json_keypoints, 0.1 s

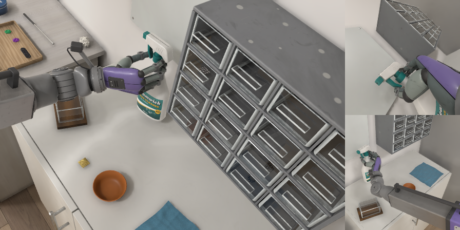R 166 895 222, 1 100 6, 98 -2 21, 37, tips 14 23 122, 20 77 123, 4 73 122, -12 73 119, -28 73 107. Camera 519 418 760, -30 55 -78, 74 65 17
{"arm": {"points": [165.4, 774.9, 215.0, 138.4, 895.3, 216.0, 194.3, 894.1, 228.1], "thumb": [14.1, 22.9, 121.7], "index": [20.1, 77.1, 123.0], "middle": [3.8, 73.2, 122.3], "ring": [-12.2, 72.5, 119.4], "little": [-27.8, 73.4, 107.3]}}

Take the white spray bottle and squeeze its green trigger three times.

{"arm": {"points": [165.3, 774.9, 216.5, 144.6, 895.1, 218.7, 188.0, 894.2, 228.3], "thumb": [13.1, 22.9, 121.7], "index": [19.1, 77.1, 123.0], "middle": [2.8, 73.3, 122.2], "ring": [-12.2, 71.7, 119.2], "little": [-27.9, 74.0, 107.2]}}
